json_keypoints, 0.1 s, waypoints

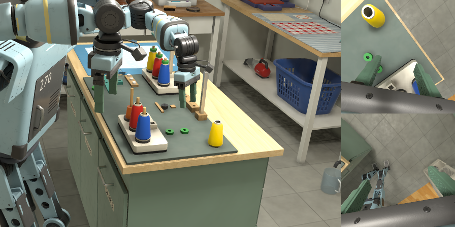R 400 -408 431, 0 0 -100, 0 -100 0, 110. L 547 169 200, 13 -5 -99, -38 -92 0, 64. Base. Camera 714 -1513 936, -12 90 -42, 98 17 8
{"right": {"points": [400.8, -407.3, 550.7, 400.4, -342.6, 430.6, 400.5, -472.6, 430.8]}, "left": {"points": [530.8, 175.0, 318.6, 530.7, 129.9, 199.8, 562.5, 207.2, 199.9]}, "base": [0.0, 0.0, 0.000]}

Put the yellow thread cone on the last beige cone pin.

{"right": {"points": [399.7, -407.6, 552.1, 399.8, -342.6, 432.1, 399.7, -472.6, 432.1]}, "left": {"points": [604.9, 212.0, 282.3, 622.5, 165.4, 165.4, 640.8, 247.0, 165.6]}, "base": [-0.7, 0.3, 0.000]}
